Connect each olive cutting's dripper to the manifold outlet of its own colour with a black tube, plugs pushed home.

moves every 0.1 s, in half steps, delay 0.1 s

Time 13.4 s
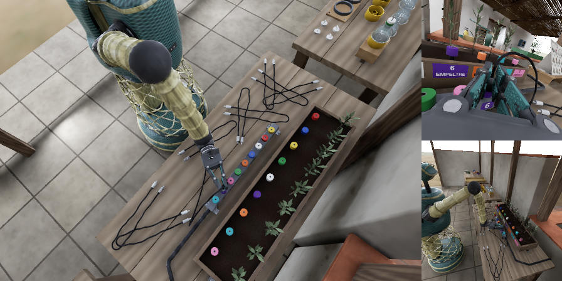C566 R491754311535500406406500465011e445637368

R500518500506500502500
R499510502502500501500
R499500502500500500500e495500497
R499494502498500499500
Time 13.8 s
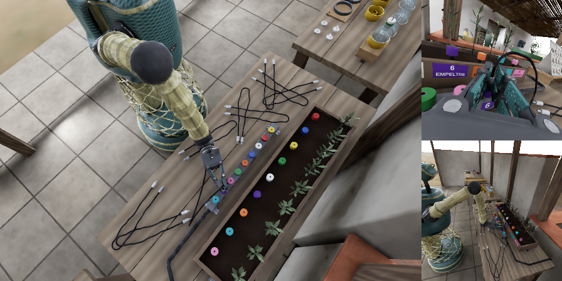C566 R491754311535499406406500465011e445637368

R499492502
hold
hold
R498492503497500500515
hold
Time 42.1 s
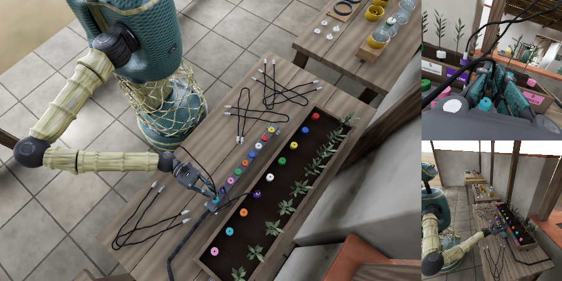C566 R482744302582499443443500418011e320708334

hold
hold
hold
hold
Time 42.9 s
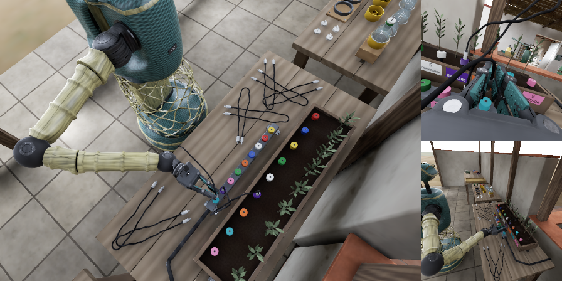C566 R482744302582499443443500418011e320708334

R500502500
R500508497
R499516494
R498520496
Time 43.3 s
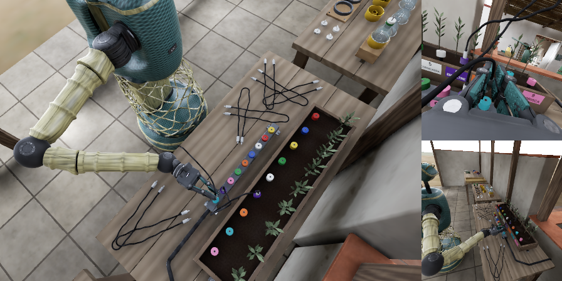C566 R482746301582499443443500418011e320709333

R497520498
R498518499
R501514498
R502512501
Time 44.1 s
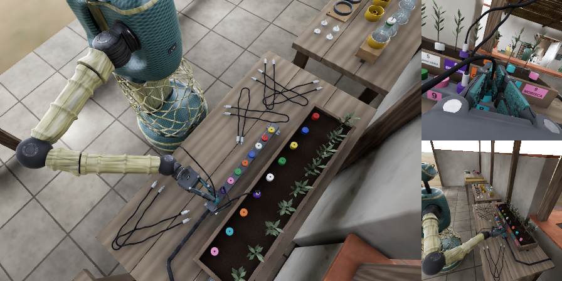C566 R481752300582498443443500418011e322709333

hold
hold
R503522500504500505500
R503530500505500506500
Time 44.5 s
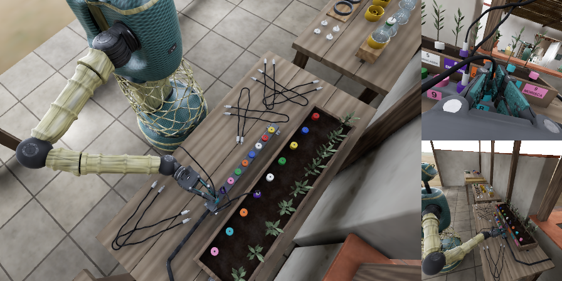C566 R481752300582499443443500418011e322709333

R503534500507500507500
R504536498
R503530500
hold
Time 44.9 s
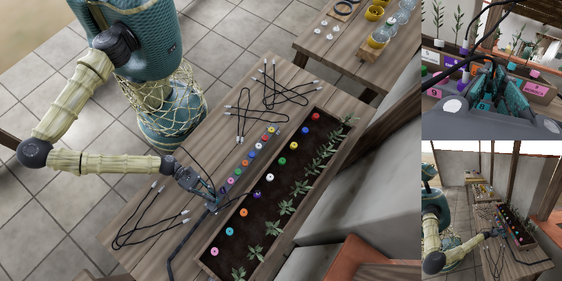C566 R482753300582500443443500418011e323709332

R503522500504498505500
R502514501503498502500
R502506501501500498500
R500498503500500497500
R502496501
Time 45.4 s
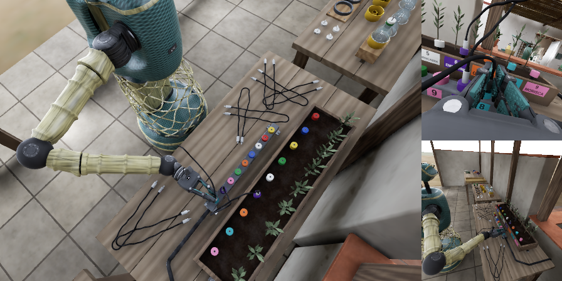C566 R481753300582499443443500418011e322709333

hold
hold
R500496503498500499515
hold
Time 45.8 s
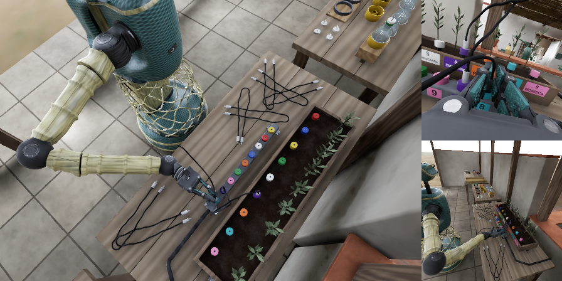C566 R481753300582499443443500418013e322709333

hold
hold
R498502503
R491500509
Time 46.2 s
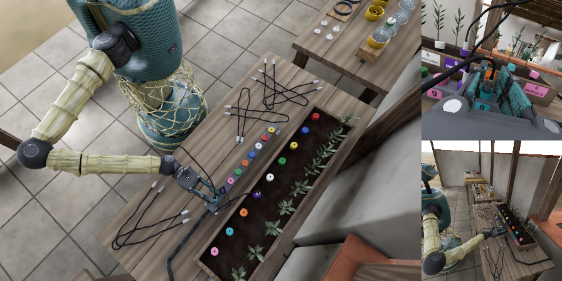C566 R481753301582498443443500418026e322709333

R477498518
R459496530
R440488543500498503500
R425470557501494506500
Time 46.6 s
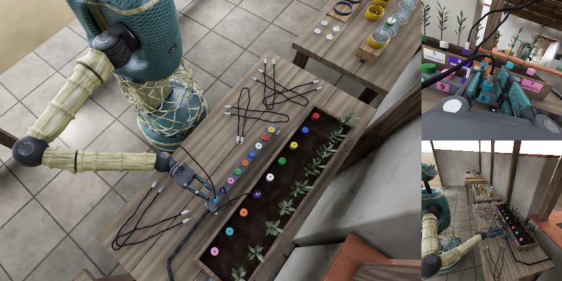C566 R473752307582499443443500418026e312711338

R432462554501490513500e396512563
R458470539501484523500e424504551
R478482524502480528500e445496539
R487486518502480528500e460494528
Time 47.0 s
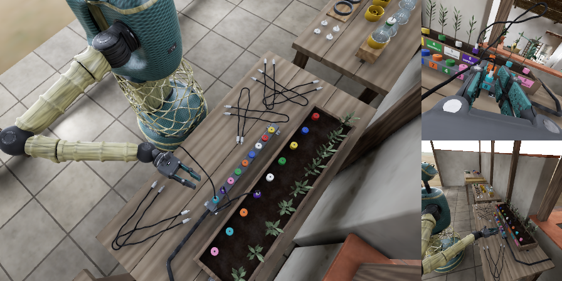C566 R462746315587513452452493412026e295712349

R490484515503482524500e476486517
R492488511504486522500e482486512
R493492510504488522500
R492490511503488520500
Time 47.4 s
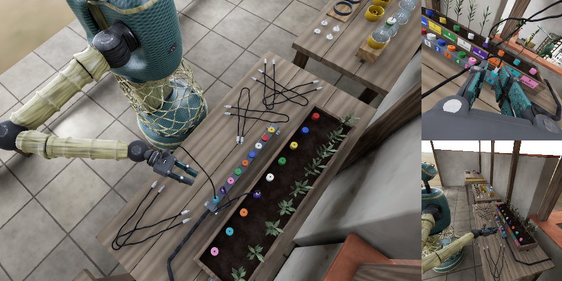C566 R460743318588529462464488407026e291709352

R492492511504488522500
R493492513505488523500
R495494514505488523500
R492494514506488526500
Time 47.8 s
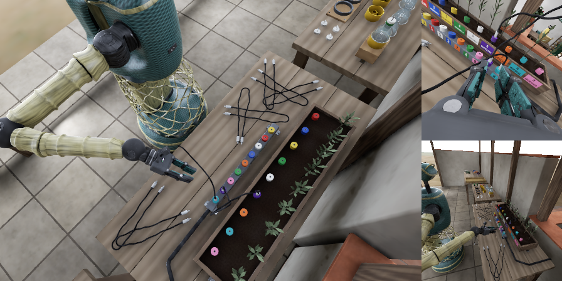C566 R458742320585544471474486404026e290706353

R490492517509486536500
R486490522511484543500
R484490526514484549500
R483490527514488552500
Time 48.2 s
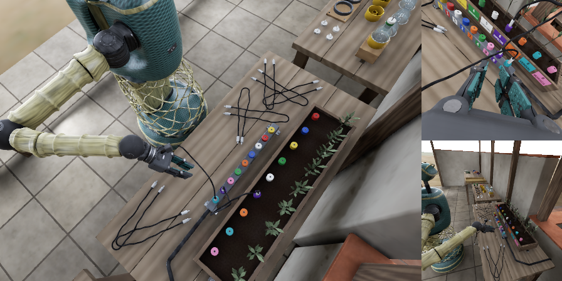C566 R455740325570569484489488401026e295706349

R483492527516492553500
R482494529516494553500
R481494530515498555500
R481496530515500555500
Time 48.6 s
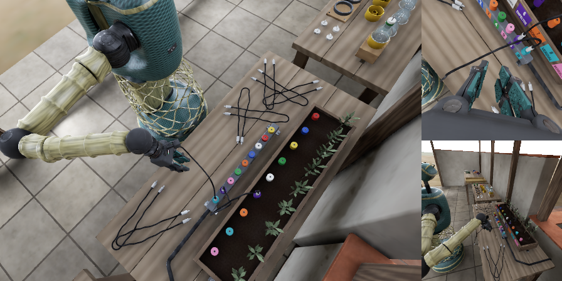C566 R450738331539592496497497400026e310706339

R482496529511504550500e584508455
R485498528509506543500e573508464
R485500524504506535500e559504473
R489500519499506526500e546500481
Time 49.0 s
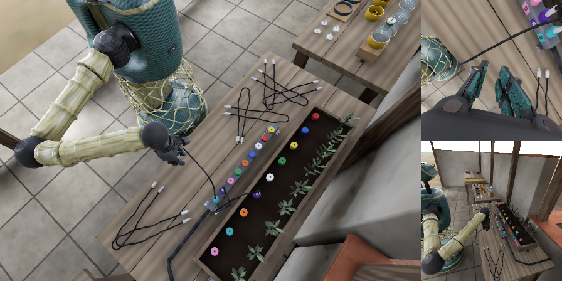C566 R447738337509600503495503400026e324707332

R493500513496504517500
R497498508496502509500
hold
R500498503
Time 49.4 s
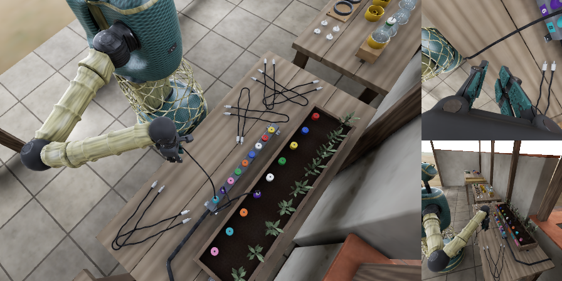C566 R446738339501600500493501400026e328707330

hold
hold
hold
R501496506499504502500
R502492511499510502500
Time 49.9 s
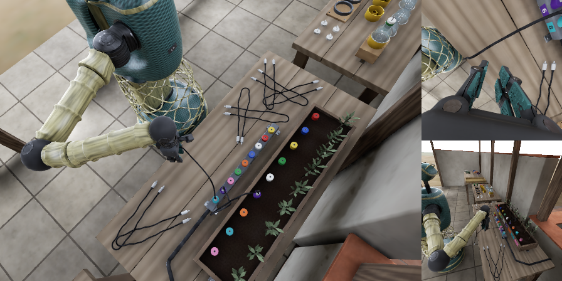C566 R446737339500600500492500400026e329707330

R501494516500518500500
R502496518500528500500
R501500523500538500500
R502502528500546500500
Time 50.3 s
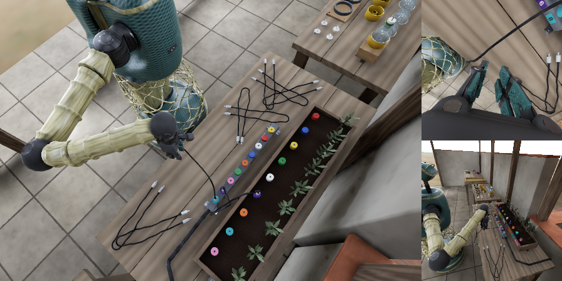C566 R446737343500600500472500404026e329707330

R499502532500550500500
R499502532500550500500
R501506533500550500500
R503510534500550500500e508506496
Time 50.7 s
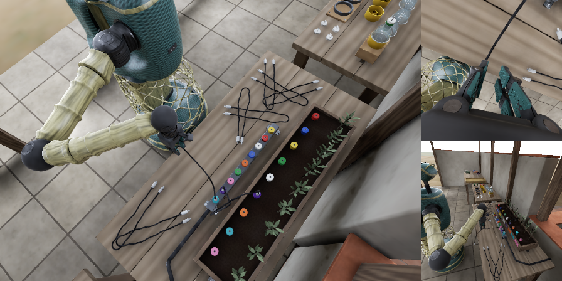C566 R446738350500600500438500421026e330706329

R502512531500544500500e507508497
R501514530500536500500e504506498
R502518528500526500500
R501522526500514500500
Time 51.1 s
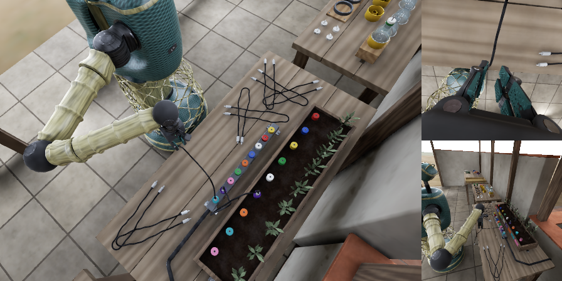C566 R446741356500600499419500441026e331708329

R500520517500506500500
R500514510
R500508503
R502504501
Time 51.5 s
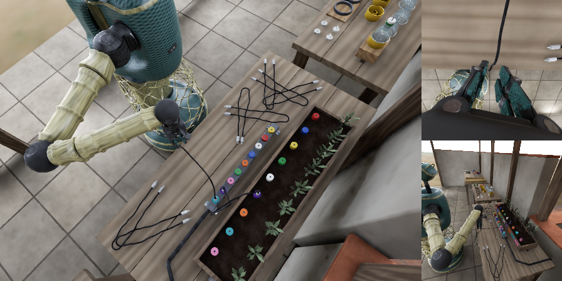C566 R446744358500600499417500444026e331708329

hold
hold
R500502503
R500504503
R500510500
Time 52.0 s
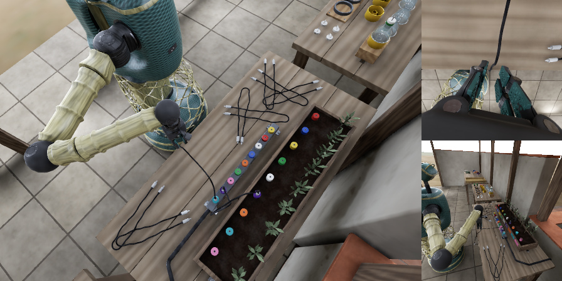C566 R446745359500600499417500444026e331708329

R500516500
R502526501
R502534501
R500542503
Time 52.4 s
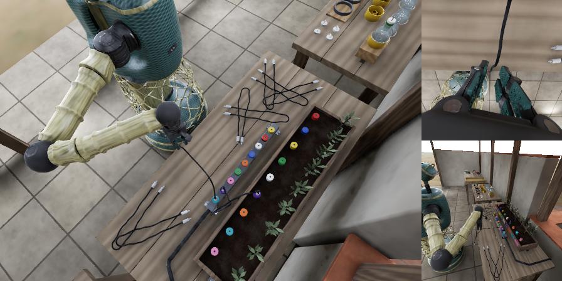C566 R446750358500600499417500444026e331709329

R499548502
R500548500
R502542501
R500534503
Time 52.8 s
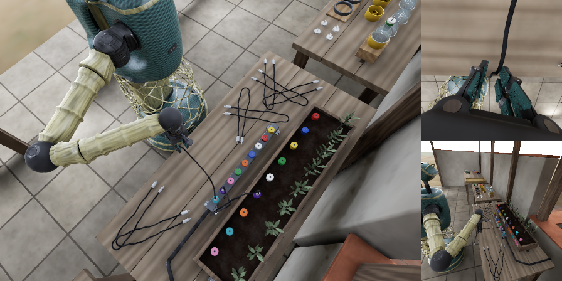C566 R446760359500600500417500444026e330711329

R499524502
R499516502
R500510500
hold
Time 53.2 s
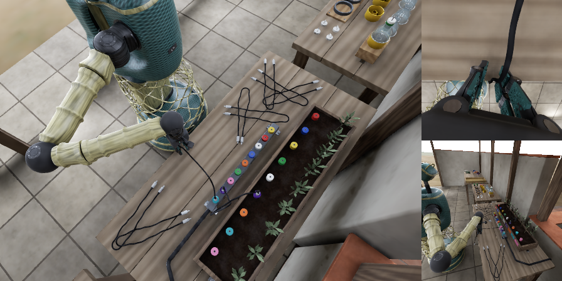C566 R446765359500600499417500444026e329712330

hold
hold
R502500501500500500474
hold
hold
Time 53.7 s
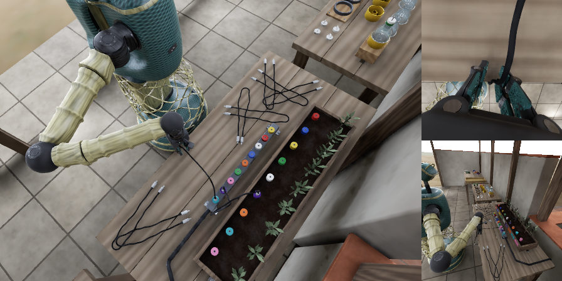C566 R446765359500600500417500444014e330712330

hold
hold
hold
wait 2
R500486500
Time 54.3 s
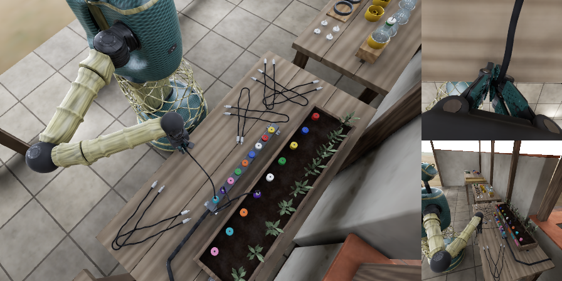C566 R446765359500600500417500444004e330712330

R500474500
R502458501e501498498
R503446500e507496497
R502436497e505488496
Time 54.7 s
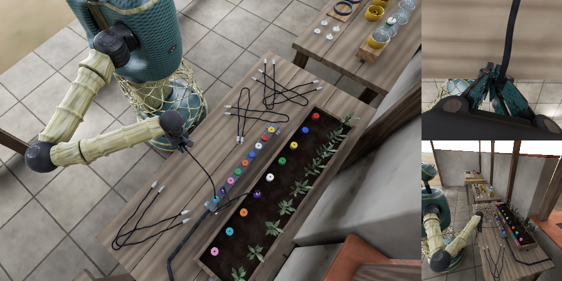C566 R446759358501600499417500444004e330711329

R502428497e508484496
R505420496500494500500e516486494
R509416491500486500500
R510416490502472501500
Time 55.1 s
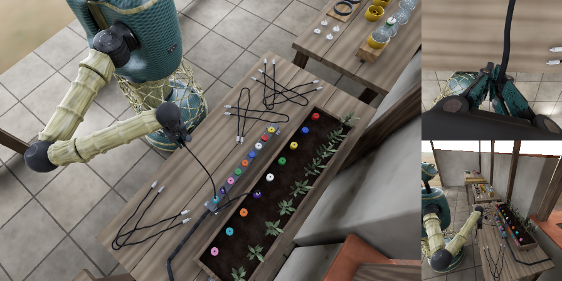C566 R447742357501600499419500441004e333708328

R508418489500460503500
R508424489499454502500
R511430488500452500500
R512438487500452500500e530492492
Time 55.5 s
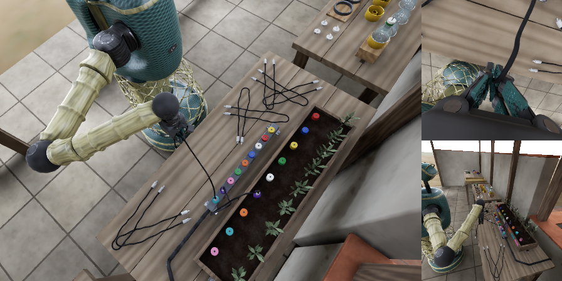C566 R449725354501600500441500419004e338703327

R513446485500452500500e526484494
R515450486500450500500e520468497
R513450485498450499500e510460500
R514460480498452499500e509462501
